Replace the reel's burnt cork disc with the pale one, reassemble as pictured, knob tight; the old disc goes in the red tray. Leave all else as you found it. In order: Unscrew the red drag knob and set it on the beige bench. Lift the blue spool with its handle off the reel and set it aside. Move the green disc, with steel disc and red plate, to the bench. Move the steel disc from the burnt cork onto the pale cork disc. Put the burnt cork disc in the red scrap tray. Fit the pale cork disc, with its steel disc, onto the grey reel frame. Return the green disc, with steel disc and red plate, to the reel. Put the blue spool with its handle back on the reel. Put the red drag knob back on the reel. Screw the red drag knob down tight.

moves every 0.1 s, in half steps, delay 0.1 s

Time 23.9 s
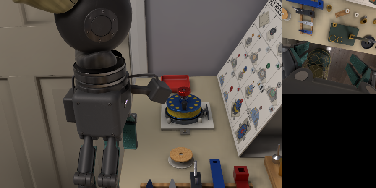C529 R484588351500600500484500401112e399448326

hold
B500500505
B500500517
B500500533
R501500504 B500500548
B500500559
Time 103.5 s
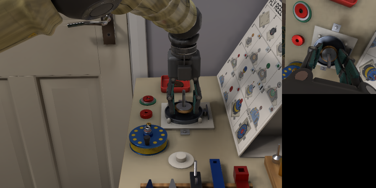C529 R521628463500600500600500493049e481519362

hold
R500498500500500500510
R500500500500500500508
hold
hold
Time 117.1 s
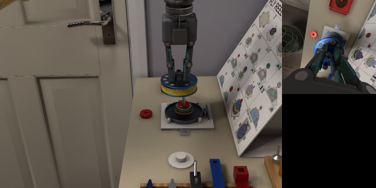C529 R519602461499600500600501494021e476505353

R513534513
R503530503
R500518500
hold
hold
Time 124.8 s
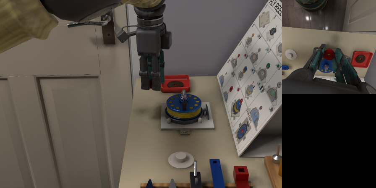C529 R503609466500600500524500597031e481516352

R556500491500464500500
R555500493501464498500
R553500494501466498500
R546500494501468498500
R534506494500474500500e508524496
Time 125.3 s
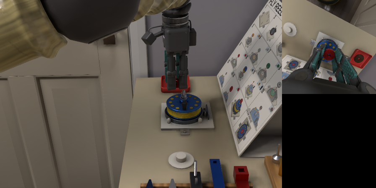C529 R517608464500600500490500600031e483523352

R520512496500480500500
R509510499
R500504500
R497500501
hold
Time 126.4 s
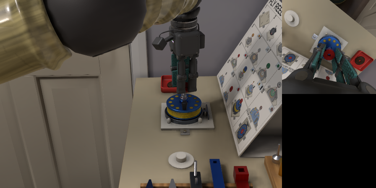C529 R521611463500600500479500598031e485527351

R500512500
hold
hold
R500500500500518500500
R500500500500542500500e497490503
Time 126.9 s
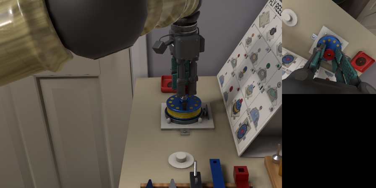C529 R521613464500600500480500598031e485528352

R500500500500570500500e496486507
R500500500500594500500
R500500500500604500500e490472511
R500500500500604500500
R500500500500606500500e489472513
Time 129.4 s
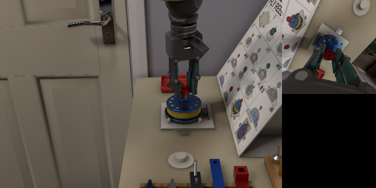C529 R521614463500600501401500487031e455488388

R498500499499598502500
R498500499497560501500
R498500499498520499500
hold
hold
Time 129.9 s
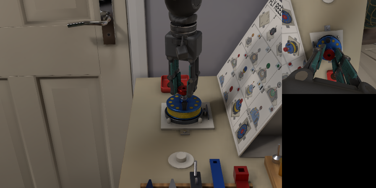C529 R521614463500600500410500543031e448486398

R500500500500500500500
hold
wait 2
R498500499500498500510
R498500499500494500500
R498500499500480500500
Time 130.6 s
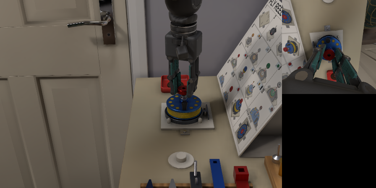C529 R521614463500600500410500543034e448486398

R499500502500462500500
R500500500498434499500
R500500500498410499500e537512453
R500500500500400500500
R501500498500400500500
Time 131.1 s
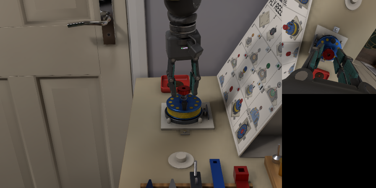C529 R521614464500600500401500486041e453487391

R500500500500400500500e541522448
R499498502500398500500
R501498498500400500500
R498500499500398500500e537530453
R499500502499400502500
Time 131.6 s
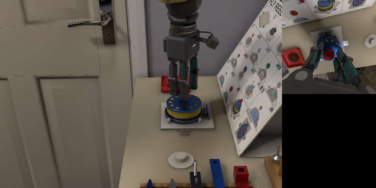C529 R521613463501600500454500411041e463493378

R500502500499398502500
R501500498500400500500e530532462
R500498500501400498500
R500500500500400500500e528536467
R500502500500398500500
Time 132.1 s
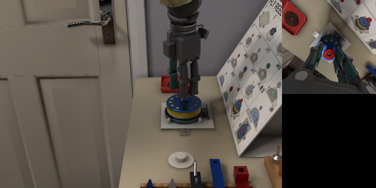C529 R521613463500600500547500412041e472501367

R500502500500398500500e525538470
R500498500500398500500
R498500499500400500500e520536477
R500500500500400500500
R499502502500398500500e517534480
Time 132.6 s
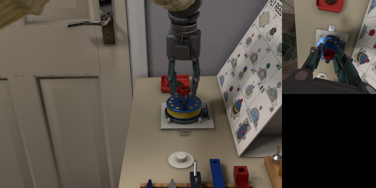C529 R521614463500600500599500488041e478511360

R499500502501398498500
R500500500501400498500e515530482
R498498499498398499500e515534486
R500500500498398499500
R500500500500398500500e511530485
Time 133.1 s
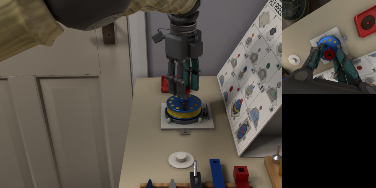C529 R521613463500600500566500575041e482520355

R498500499500398500500
R500500500500404500500e510528489
R500500500500424500500
R500500500500448500500
R498500499500470500500
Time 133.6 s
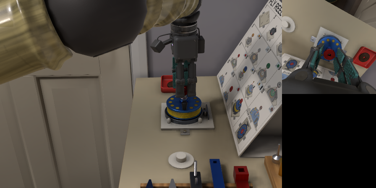C529 R521613463500600500489500599041e485527352

R499500502500486500485
hold
R500500500500504500500
R500500500500520500500e500500500
R500500500500538500500
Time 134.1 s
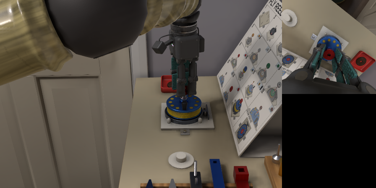C529 R521613463500600500482500598031e485527352

R500500500500568500500e494484504
R500500500500594500490
R498500499500604500500e490474509
R498500499500604500500
R498500499500604500500e489472513
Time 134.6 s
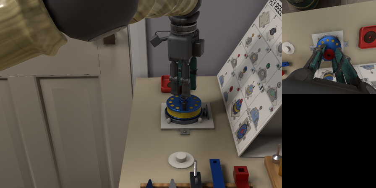C529 R521613463500600500554500584031e483523353

R498500499500606500500
R498500499500606500500e486468516
R498500499500606500500
R498500499500608500500e482466521
R498500499500606500500
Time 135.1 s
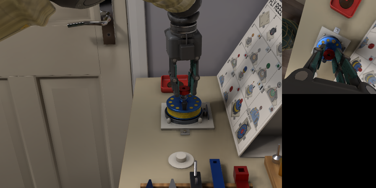C529 R521613463500600501600500499031e480514358

R498500499499606502500e482468523
R498500499499606502500
R498500499499606502500e478466528
R498500499500606500500
R498500499500606500500e475466532
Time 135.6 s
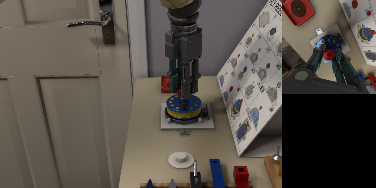C529 R521614463500600500553500415031e474505365

R498500499500606500500
R498500499500604500500
R498500499500606500500e468468540
R498500499500606500500
R498500499500606500500
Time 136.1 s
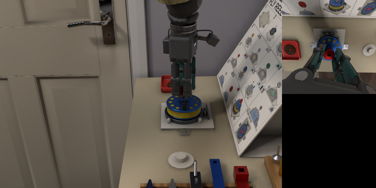C529 R521614463500600500457500410031e466495374

R498500499500604500500e466474545
R498500499500606500500
R498500499500606500500
R498500499500608500500e459480554
R498500499498606499500
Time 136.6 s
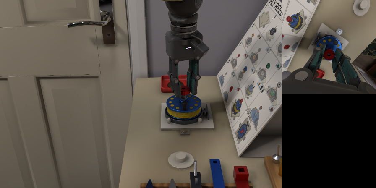C529 R521614463500600501401500488031e456488387

R498500499499598502500
R498500499500560500500e477496530
hold
hold
hold
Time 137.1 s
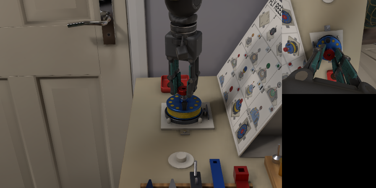C529 R521614463500600501410500543031e448486397

R498500499499498502510
R498500499499494502500
R498500499498480499500
R499500502501462498500
R499500502500434500500
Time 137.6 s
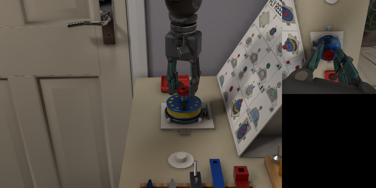C529 R521614463500600500406500533041e449486396

R500500500500410500500e537512453
R501500498500402500500
R500498500500398500500e541520446
R497500501500398500500
R500500500500398500500e540526450
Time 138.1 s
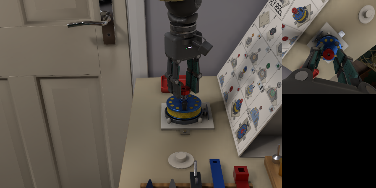C529 R521614463500600500413500450041e458489385

R500500500500400500500
R500500500500398500500e536530455
R500500500500398500500
R500500500500398500500e532534460
R500500500500398500500
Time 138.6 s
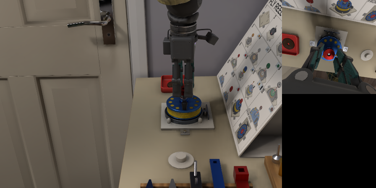C529 R521614463500600500492500400041e467497372

R500500500500400500500e529536465
R499500502500400500500
R500500500500398500500e525536470
R500500500500398500500
R500502500500398500500e522536473
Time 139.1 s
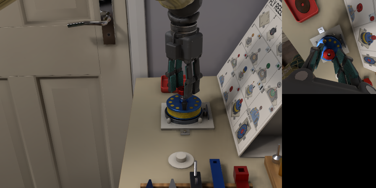C529 R521613463500600500577500436041e475506363

R500500500500400500500
R500500500500398500500e518534477
R497500501501398498500
R498502499501398498500e517534480
R500500500498400499500
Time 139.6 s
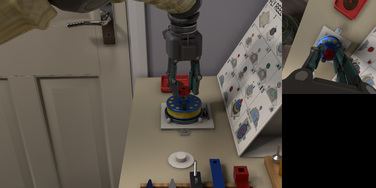C529 R521614463500600500596500527041e480515357

R500500500498398499500e513534485
R499498502500398500500
R500500500500398500500e513532487
R500500500500400500500
R498502499500404500500e510526491
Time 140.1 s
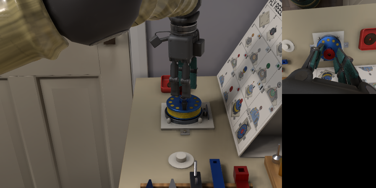C529 R521613463500600500533500595041e484524353

R499500502500424500500
R500500500500448500500
R500500500500470500500
R500500500500486500485
hold
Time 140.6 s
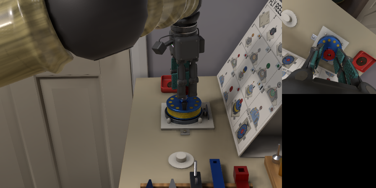C529 R521614463500600500480500598040e485528352

R500500500500504500500
R500500500500520500500e500500500
R500500500500538500491
R498500499500568500500e496486505
R498500499500594500500
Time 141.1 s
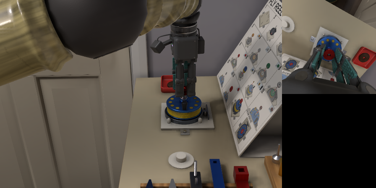C529 R521614463500600500499500600031e485527352

R498500499500604500500e490472511
R498500499500606500500
R498500499500606500500e489472513
R498500499500606500500
R498500499500606500500e487470515
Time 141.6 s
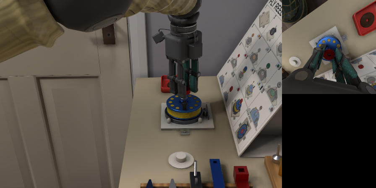C529 R521614463500600500583500556031e482520355

R498500499500608500500
R498500499500608500500e483466520
R498500499500608500500
R498500499500606500500e482466523
R498500499500606500500
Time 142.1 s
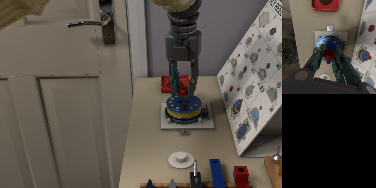C529 R521614463500600500591500460031e478511360

R498500499499604502500e478466527
R498500499499604502500
R498500499500604500500e475466530
R498500499500606500500
R498500499502606501500
